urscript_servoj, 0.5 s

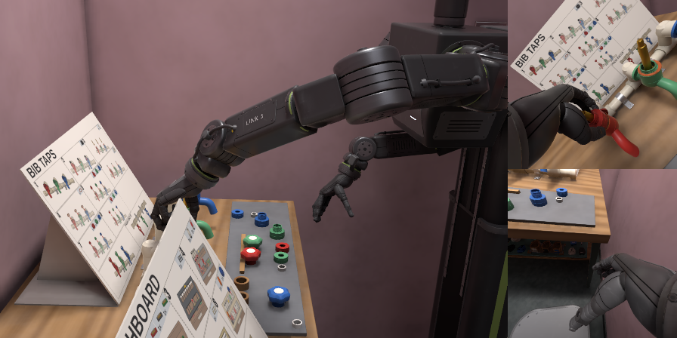R joints -54 2 10 136 24 -55 30, 207 -197 -24, -3 54 -84, 84 -44 -31, 81, tips 13 -10 103, 18 89 104, 3 90 105, -11 90 102, -24 88 86. L joints 98 37 -123 89 65 -35 54, 611 169 126, -2 1 -100, -96 28 2, 27, tips 13 -19 104, 21 -58 105, 5 -59 104, -8 -34 48, -18 -34 44. Torso joints 758. Camera 573 1100 570, -10 -94 -33, -99 10 3
servoj([-0.9411, 0.0409, 0.1732, 2.3724, 0.4204, -0.9599, 0.5303]) # right
rq_move(0) # right
set_thumb([0.013, -0.010, 0.103]) # right
set_index([0.018, 0.089, 0.104]) # right
set_middle([0.003, 0.090, 0.105]) # right
set_ring([-0.011, 0.090, 0.102]) # right
set_little([-0.024, 0.088, 0.086]) # right
servoj([1.7103, 0.6536, -2.1506, 1.5517, 1.1377, -0.6099, 0.9441]) # left
rq_move(169) # left
set_thumb([0.013, -0.019, 0.104]) # left
set_index([0.021, -0.058, 0.105]) # left
set_middle([0.005, -0.059, 0.104]) # left
set_ring([-0.008, -0.034, 0.048]) # left
set_little([-0.018, -0.034, 0.044]) # left
set_torso([0.758])

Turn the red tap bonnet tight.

servoj([-0.9387, 0.0407, 0.1727, 2.3715, 0.4191, -0.9621, 0.5310]) # right
servoj([1.4391, 0.6393, -1.7371, 1.1254, 2.1250, -0.8756, -0.9875]) # left
rq_move(215) # left
set_thumb([0.017, -0.049, 0.093]) # left
set_index([0.018, -0.042, 0.100]) # left
set_middle([0.005, -0.048, 0.100]) # left
set_ring([-0.008, -0.035, 0.048]) # left
set_little([-0.018, -0.035, 0.042]) # left
